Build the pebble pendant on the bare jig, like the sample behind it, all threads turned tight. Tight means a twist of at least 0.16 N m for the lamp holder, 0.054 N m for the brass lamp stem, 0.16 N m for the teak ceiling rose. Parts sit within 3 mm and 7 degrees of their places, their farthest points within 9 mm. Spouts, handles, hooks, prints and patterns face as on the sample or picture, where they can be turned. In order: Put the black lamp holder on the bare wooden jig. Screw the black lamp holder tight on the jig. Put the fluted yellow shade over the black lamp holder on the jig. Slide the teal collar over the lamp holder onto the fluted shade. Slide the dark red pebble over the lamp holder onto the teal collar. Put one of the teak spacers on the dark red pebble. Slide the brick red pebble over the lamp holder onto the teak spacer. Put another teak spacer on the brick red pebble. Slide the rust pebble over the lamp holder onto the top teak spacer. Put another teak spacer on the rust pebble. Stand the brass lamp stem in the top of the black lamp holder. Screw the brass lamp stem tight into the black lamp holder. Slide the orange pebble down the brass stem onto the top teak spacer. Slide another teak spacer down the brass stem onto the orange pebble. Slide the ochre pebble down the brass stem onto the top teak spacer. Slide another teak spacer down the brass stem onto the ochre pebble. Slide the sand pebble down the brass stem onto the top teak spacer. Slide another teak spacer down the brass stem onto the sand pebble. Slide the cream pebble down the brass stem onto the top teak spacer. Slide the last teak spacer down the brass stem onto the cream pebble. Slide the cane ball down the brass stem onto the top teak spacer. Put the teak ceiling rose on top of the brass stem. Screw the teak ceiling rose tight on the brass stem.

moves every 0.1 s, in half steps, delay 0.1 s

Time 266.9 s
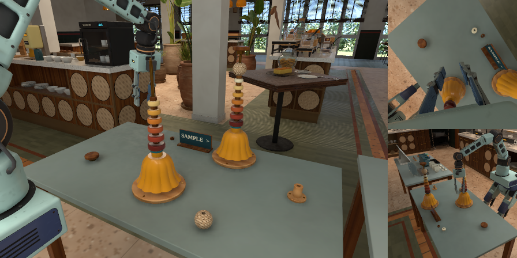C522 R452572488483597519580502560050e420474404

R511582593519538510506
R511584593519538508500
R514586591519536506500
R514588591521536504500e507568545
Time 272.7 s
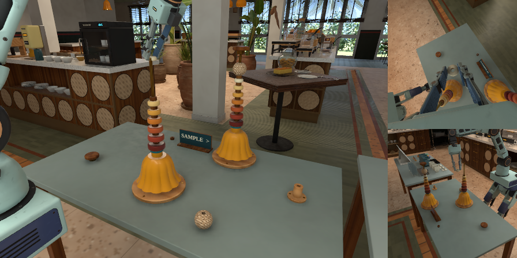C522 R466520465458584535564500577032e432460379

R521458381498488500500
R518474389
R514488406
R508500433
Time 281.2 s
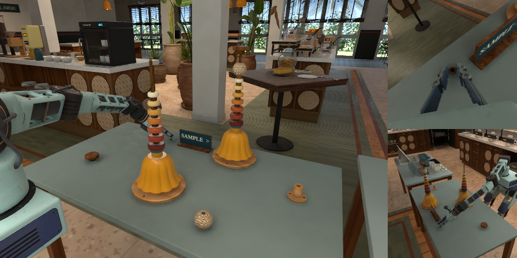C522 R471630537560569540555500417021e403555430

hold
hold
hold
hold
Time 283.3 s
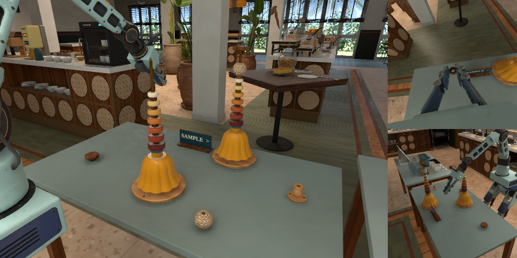C522 R465551509521570569596500471020e415463390

R514414424500448502500e570458404
R515418416500446502500
R516422412500444502500
R518428407498444502500
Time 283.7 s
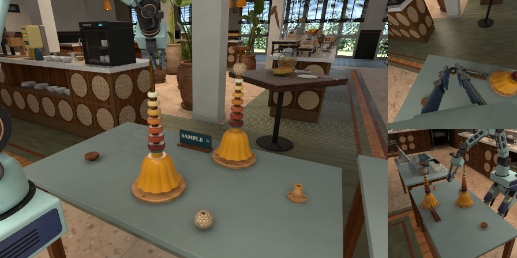C522 R466535494497569572600500504020e424457375

R519434403498444502500
R517442399498446502500
R517450397498448502500
R516458392498450502500
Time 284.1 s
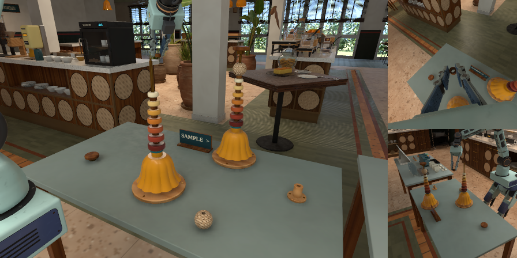C522 R470519471466569563588500547020e431455366

R513470386498452502500
R509480380498456502500
R504492389498468502500
R501502403498480502500
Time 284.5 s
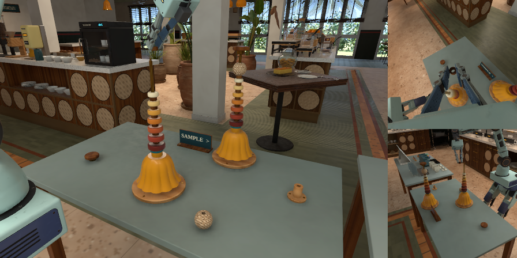C522 R471514447448569551570500572020e435455362

R500506428498490502500
R501508452496496500500
R501508476496498500500
hold
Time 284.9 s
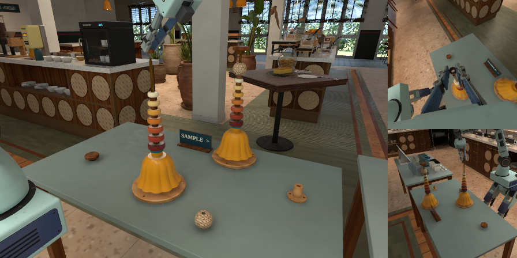C522 R470515436446569548566500575020e433454358

hold
hold
hold
R500508498
R500516498
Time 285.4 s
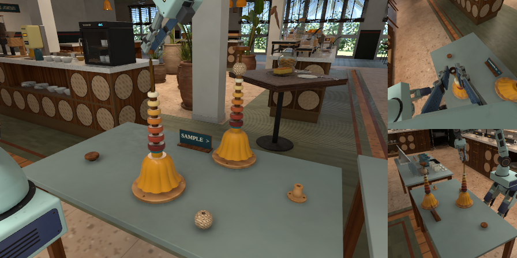C522 R470516436445569547566501575020e433454358

R502518500
R502516500
R500516500
R500516500
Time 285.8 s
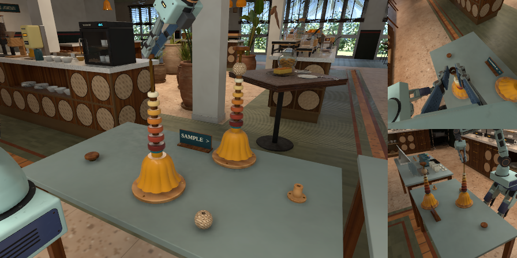C522 R470519435445569547566501575020e434454359

R500522500
R500534500
R500558500
R500576500
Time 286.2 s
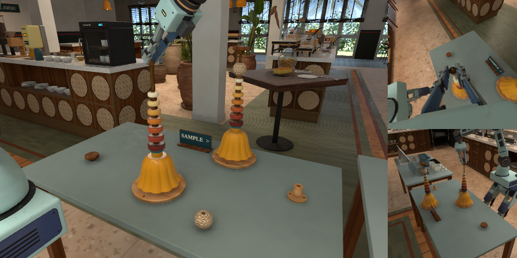C522 R470525435445569547566501575020e435455360

R500580500
R500568500
R500548500
R500526500
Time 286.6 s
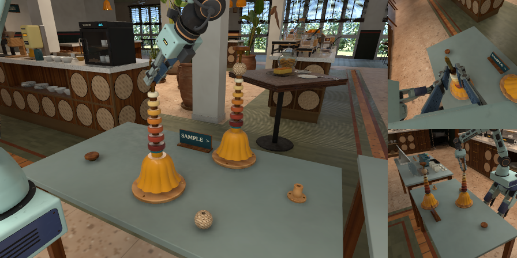C522 R470541435445569547566501575020e439457362

R500512500
hold
hold
R500500500
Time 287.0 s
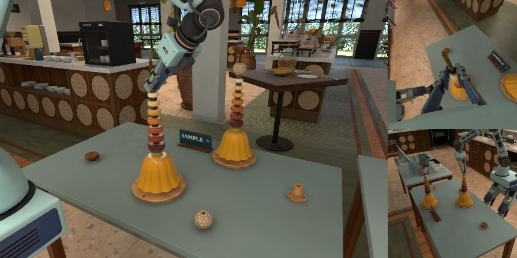C522 R470543435445569547566501575020e440457363

hold
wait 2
R500500500500500500510
R500500500500500500509
hold
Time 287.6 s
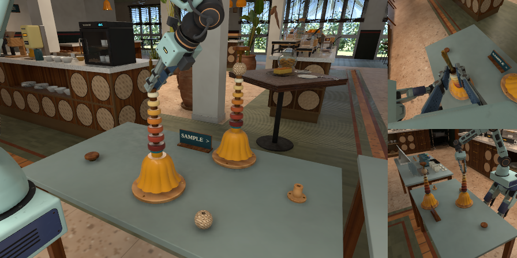C522 R470543435445569547566501575026e439457362

hold
R504502496500500500512
R515504486498500496500
R525514471493500491500
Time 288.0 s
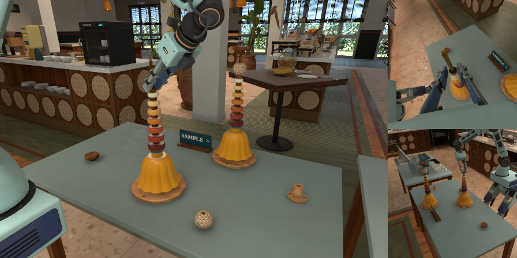C522 R471544435445569547566501575032e440457362

R537532456486500485500
R544554443482500480500
R549572436479498476500
R549582432477498474500
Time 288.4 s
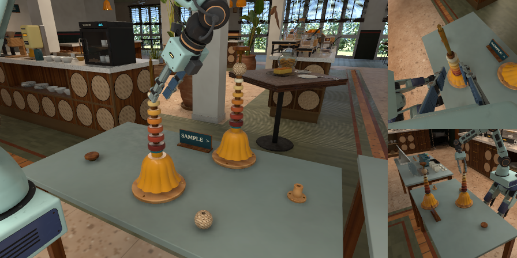C522 R479552424454580539566501575041e440457362

R547590434477498474500
R545592437477498474517
R545594437479500474500
R543598439479500474532
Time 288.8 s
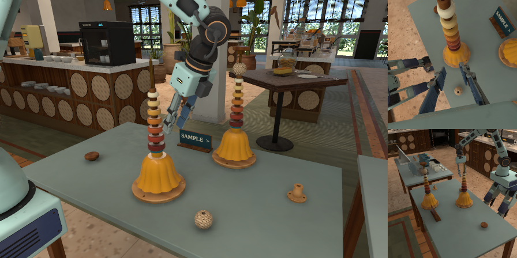C522 R489572410470592524565501576045e443459364

R544598441479498476500
R542598445479498476500
R542602447481500476500
R541600451484500480500e535534540
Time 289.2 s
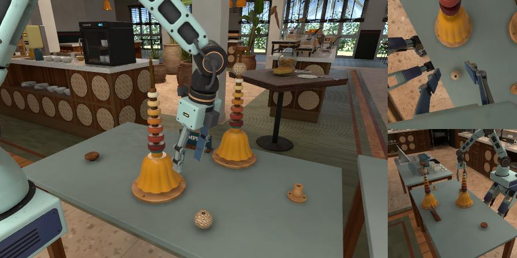C522 R498594397486599510564501577074e450464370

R536588464488500483500e535538538
R527572475491500489500
R518548484
R511526493500500496500
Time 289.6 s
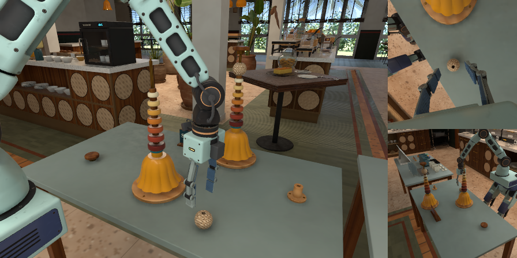C522 R505611390495600502564502577074e457471376

R504512498
hold
hold
hold
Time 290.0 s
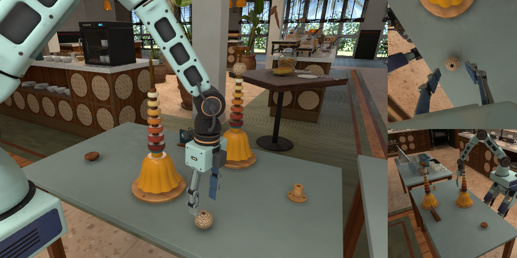C522 R506614389497600502564500577074e458472376

hold
R500516500
R500534500
R500554500
R500562500
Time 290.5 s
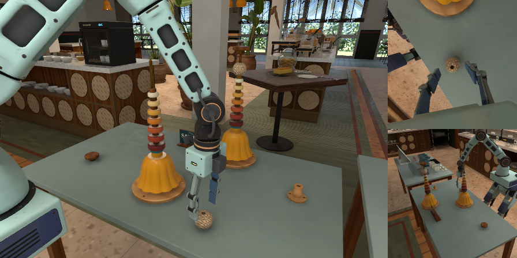C522 R506620389497600502564501577074e462476377

R500552500
R500534500
R500514502500500500500
hold
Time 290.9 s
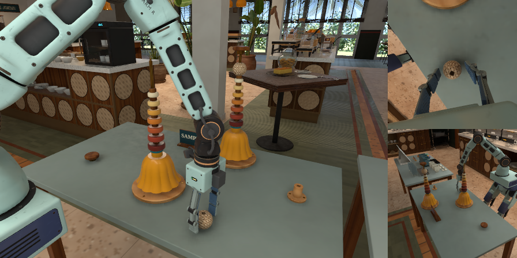C522 R506628389496600502564501577074e467481378

hold
R500498500500500500467
hold
R500500500
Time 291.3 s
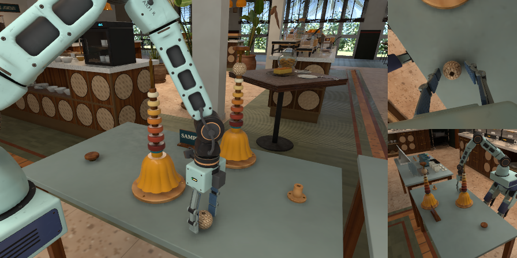C522 R506628389496600502564501577063e467481379

hold
hold
hold
hold
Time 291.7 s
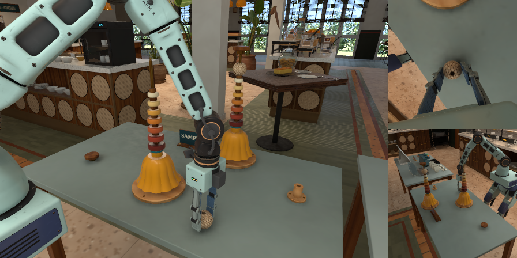C522 R506628389496600502564501577049e467481379

hold
R500484500
R500464502
R497432506e457458497
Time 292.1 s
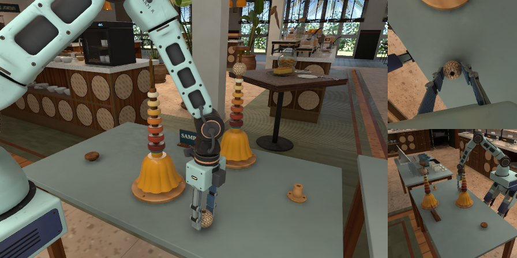C522 R506625390496600502564501577049e465479378

R493406511e439446495
R490388515
R488382521
R485378526500498500500
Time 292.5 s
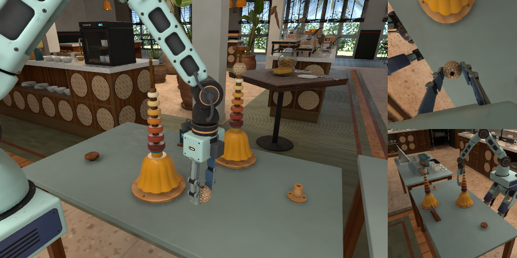C522 R504602393497600502564500577049e450466375

R483380532
R480380534498496502500
R478382539498496502500
R476382541
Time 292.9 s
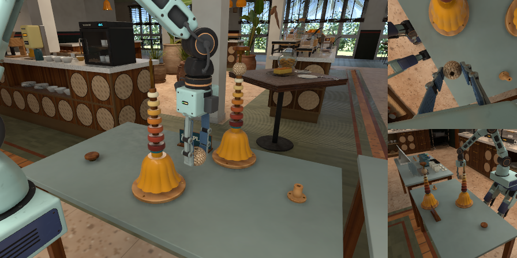C522 R500576400497600502562500578049e436457367

R473384545500496502500
R471386548500494502500
R470388552
R466392552500496500500
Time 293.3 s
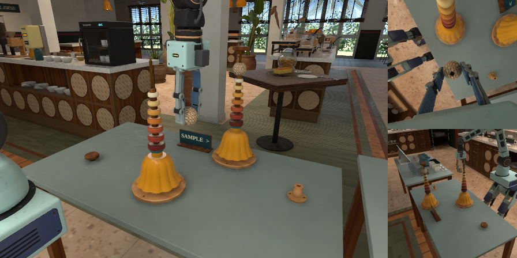C522 R494551410497600502560500580049e427453362

R462390557500494500500
R458394559500494502500
R455398561500494502500
R449404564500494502500
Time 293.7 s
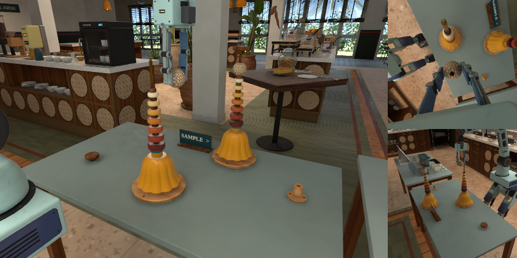C522 R486528422497600502557500582049e424452361

R443412565500494500500
R440434559500494500500
R441458549
R453482533500498502500
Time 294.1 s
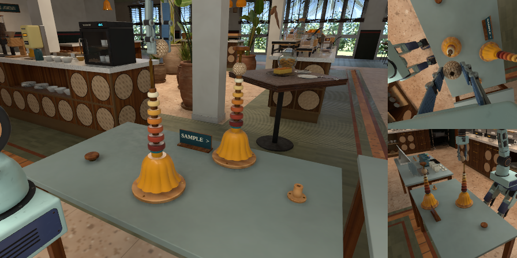C522 R473514434497600501554500584049e422452364

R468500520
R485506508
hold
hold
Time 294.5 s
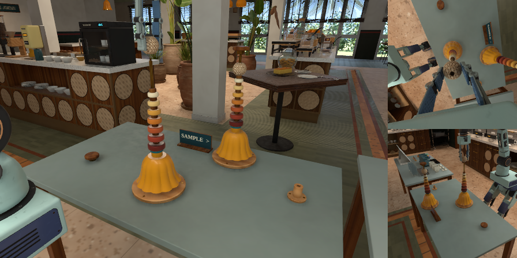C522 R469514437496600501553501585049e421452364

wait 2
R500508500
R500516500
R500518500
R500514500
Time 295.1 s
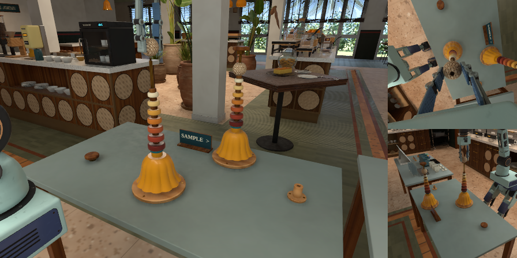C522 R469516437496600501553501585049e421452364

R500512500
R500514500
R500520500
R500528500
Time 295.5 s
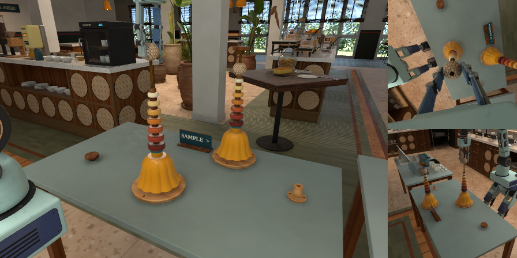C522 R469519437496600501553501585049e421452363

R500548500
R500566500
R500570500
R500562500
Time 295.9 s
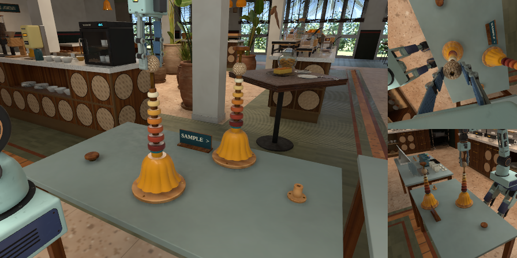C522 R469530437496600501553501585049e421452364

R500544500
R500524500e495502509
R500510500
hold
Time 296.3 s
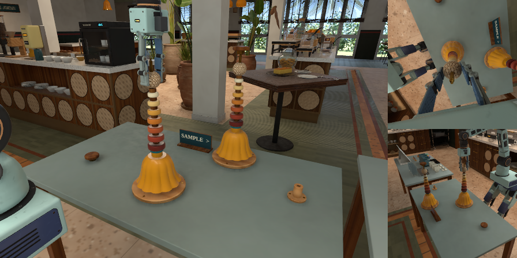C522 R469539437496600501553501585049e421453365

hold
R500502500500500500510
R500502500500500500508
hold
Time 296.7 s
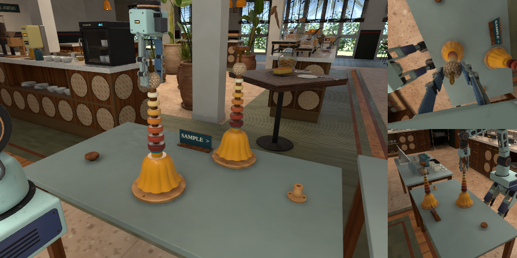C522 R469539437496600501553501585058e421453365

hold
R494500505500500500512
R485500510
R466512520
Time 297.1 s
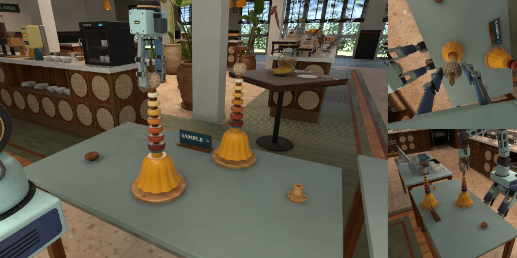C522 R468539437496600501553501585060e420453365

R447532530500498500500
R430552542
R421568549500498498500
R415576552
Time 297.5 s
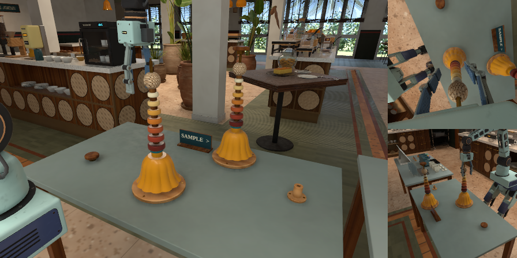C522 R453549446497600501552501585072e418454369

R415580550
R417580550500500500500
R417580550500498500500
R419580549500498500505
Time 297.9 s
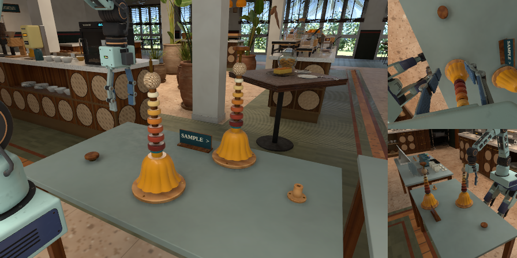C522 R435567457498600500552501586071e416458380

R419580549
R419584551500498500509
R419584551
R421584551502498498500
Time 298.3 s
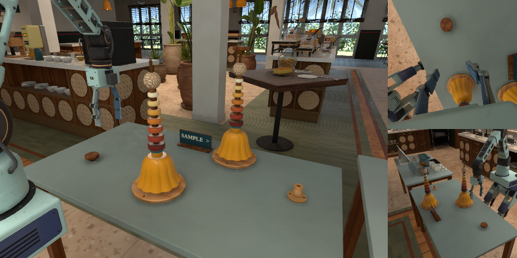C522 R417585467498600499551502586081e411466395

R421584551e459554565
R421584551e457560563
R423584553502498500500
R431578548
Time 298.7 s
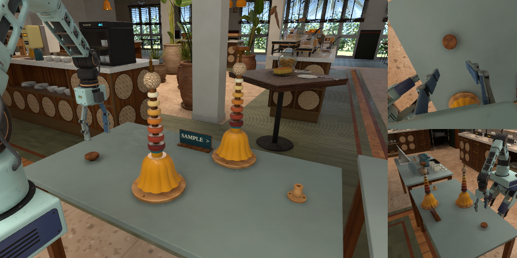C522 R401603478500600499550501587081e402480409

R440570543
R457552533
R474534523500500500500
R487518513
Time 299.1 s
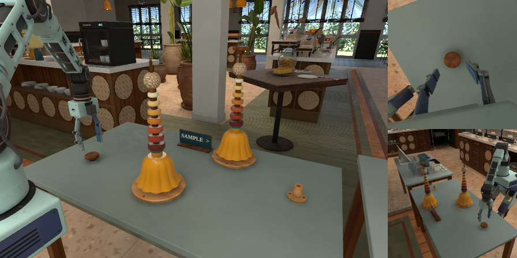C522 R391616485500600498550501587081e397491417

R495506507
hold
hold
hold
hold
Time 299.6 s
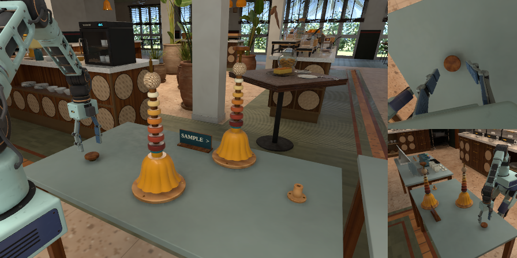C522 R390616486500600499550501587081e397492418

R500514500
R500530500
R500546500
R500552500
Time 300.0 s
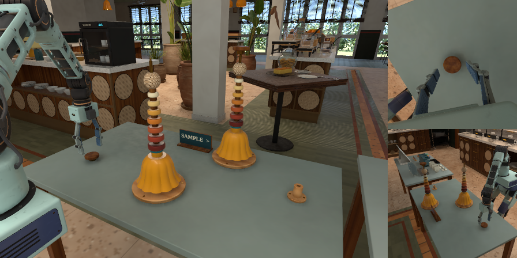C522 R390622486500600498550501587081e397496420

R500544500
R500530500
R500512500502500500500
hold
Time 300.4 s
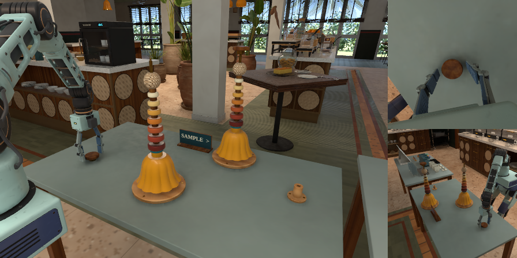C522 R390629486500600499550501587081e397500422

hold
R500500500500500500468
hold
hold
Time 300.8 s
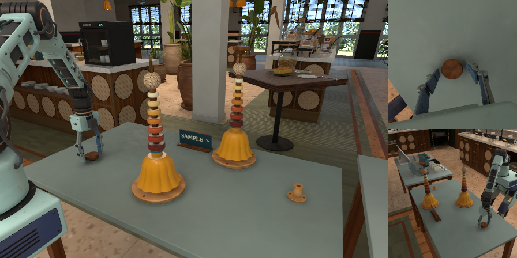C522 R390629486500600499550501587074e396500422

hold
hold
hold
hold
